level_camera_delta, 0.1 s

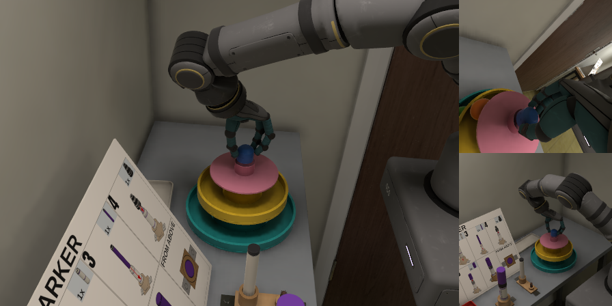R 52 443 636, 0 100 0, 88 0 48, 27, tips 13 17 104, 19 57 105, 3 57 105. Base. Camera 593, 3 58 81, 100 -5 0

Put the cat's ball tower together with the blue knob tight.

R500500500500500500509t500494500i500508500m500508500 B500500500
